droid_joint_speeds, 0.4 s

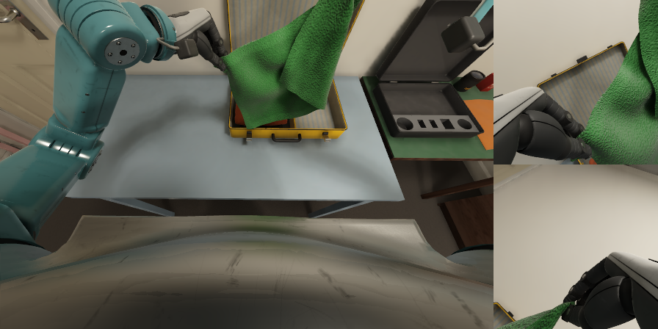R joints 69 73 -42 139 24 -39 68, 503 -192 474, 77 38 -51, 46 22 86, 0, tips 15 42 124, 21 56 125, 5 49 123. L joints 56 28 -36 130 35 -87 55, 493 62 308, 23 -40 -89, -93 18 -32, 0, tips 15 -40 126, 23 -53 127, 4 -49 127. Torso joints 302. Base. Head 1 66. Camera 130 1 554, 41 0 -91, 1 -100 0

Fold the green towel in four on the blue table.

[0.34, -0.23, -0.21, -0.11, 0.59, -0.49, -0.42, 1.00, 0.000, 0.000, 0.000, 0.000, 0.000, 0.000, 0.000, 0.000, 0.000, 0.13, 0.24, 0.15, -0.04, 0.27, 0.08, -0.38, 1.00, 0.000, 0.000, 0.000, 0.000, 0.000, 0.000, 0.000, 0.000, 0.000, 0.000, 0.000, 0.000, 0.000, 0.00, 0.00]
